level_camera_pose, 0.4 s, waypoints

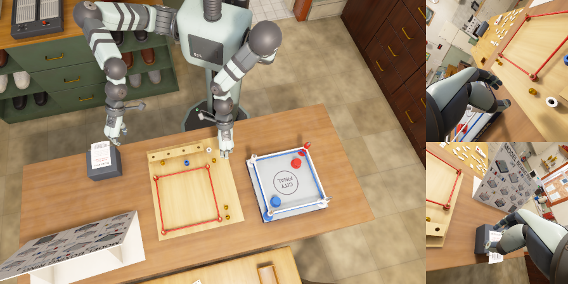R -351 944 431, 0 100 0, -37 0 -93, 18, tips 12 18 104, 13 61 105, 5 36 62, -8 34 55. L 27 1015 410, -1 100 -1, -14 1 99, 33, tips 12 -16 104, 20 -62 106, 6 -62 105, -8 -34 55. Base. Camera 1137, -1 92 40, 100 1 0
R412736358500600500463500407018t500500500i500500500m500500500r500500500 L507754353499600499486501599033t500500500i500500500m500500500r500500500 B500500500

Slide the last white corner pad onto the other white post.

R412736358500600500463500407019r500499499 L493769362500600500525500597033t500501500
